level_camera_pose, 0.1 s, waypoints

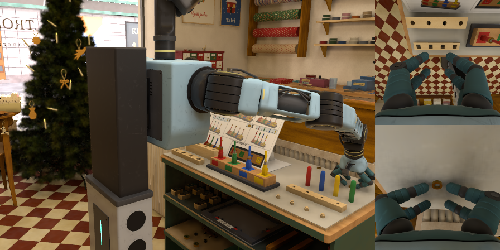R 603 472 1098, 21 95 23, -74 0 67, 25, tips 19 -20 108, 19 21 108, -19 20 109, -19 -20 109. L 16 286 1378, 0 100 -1, 61 -1 -79, 30, tips 18 23 131, 19 -23 131, -19 -23 131, -19 23 131. Base. Camera 481, 0 23 97, 100 -1 0
R651618524521595523426500567025t500500500i500500500m500500500r500500500 L504572595500600499561499421030t500500500i500500500m500500500r500500500 B500500500

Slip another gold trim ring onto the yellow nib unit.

R651619524521595523426500567025r500501500 L504572595500600500561500421031t500502500 B499500499
